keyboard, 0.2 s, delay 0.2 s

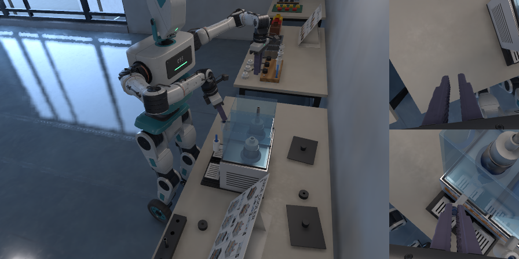R 91 816 1080, 34 94 8, 24 0 -97, 8. L 287 709 1327, -1 100 0, -56 0 -83, 16. Base. Camera 1809, -4 63 77, 100 6 0

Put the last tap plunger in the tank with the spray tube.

R> z14
